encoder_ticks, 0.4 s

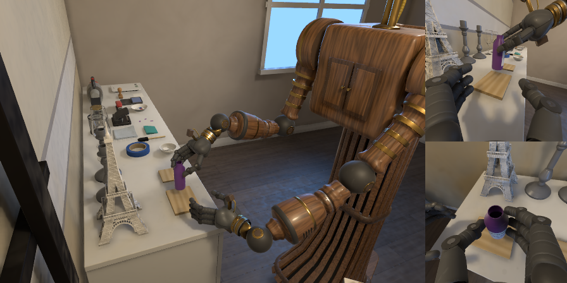R joints 6 6 101 21 -55 73, 660 -220 129, 79 23 -57, 27 -96 -1, 36, tips 0 -27 145, 23 23 146, 0 27 147, -23 24 146. L joints 27 -8 41 -89 68 156, 632 -80 83, 29 -96 0, -96 -29 0, 84, tips 0 51 145, 23 -50 147, 0 -50 147, -23 -50 147. Torso joints 847. Camera 970 587 707, -42 -78 -47, -89 46 3
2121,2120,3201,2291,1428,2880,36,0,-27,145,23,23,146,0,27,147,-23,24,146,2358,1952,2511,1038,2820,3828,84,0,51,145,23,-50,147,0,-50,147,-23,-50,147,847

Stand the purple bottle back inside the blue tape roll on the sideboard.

2132,2232,3170,2268,1470,3036,21,0,-20,143,23,22,145,0,20,145,-23,22,146,2260,1991,2696,1028,2853,3923,84,0,52,145,23,-50,146,0,-50,146,-23,-50,146,847
